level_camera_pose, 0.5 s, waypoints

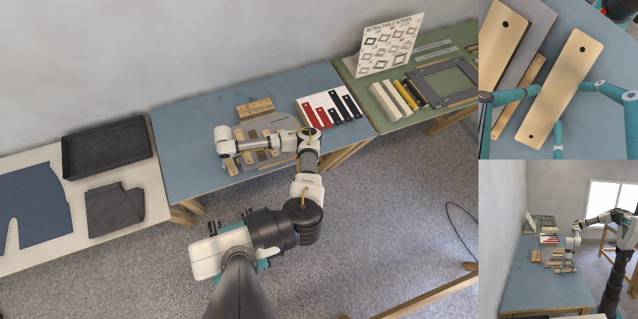R -76 1119 433, 0 100 0, -93 0 -37, 69, tips 0 -37 200, 38 20 199, -37 21 200. Base. Camera 1136, 0 93 36, 100 0 0
R481780358500600500407500463069t500500500i500500500m500500500 B500500500

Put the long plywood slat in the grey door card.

R496770366500600500407500463054t500512498i497493499m505491499 B500499500
